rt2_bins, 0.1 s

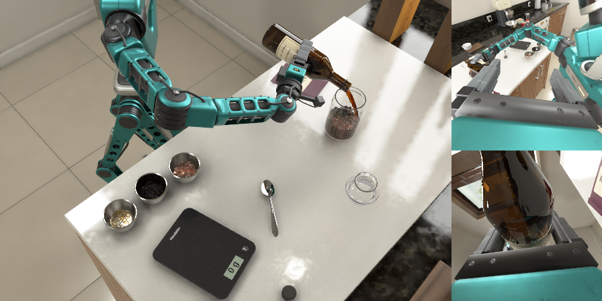R 563 -207 195, 33 94 4, -8 7 -99, 79. L 294 86 414, -9 -96 -28, -96 16 -24, 94. Camera 355 -1201 1109, -1 58 -81, 100 2 1

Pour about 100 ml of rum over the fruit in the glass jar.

0 128 128 128 129 129 128 90 128 128 128 128 128 128 0
